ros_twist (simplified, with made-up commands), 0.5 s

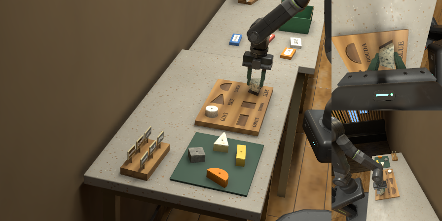R 353 -218 59, 0 0 -100, -95 32 0, 40. Base. Camera 757 1748 991, -2 -88 -48, -100 1 3

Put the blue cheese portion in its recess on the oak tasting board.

twist: {linear: {x: 0.001, y: 0.001, z: -0.035}, angular: {x: 0.00, y: 0.00, z: 0.00}}
gripper: {position: 0.038}
cmd_vel: {linear: {x: 0.000, y: 0.000}, angular: {z: 0.000}}
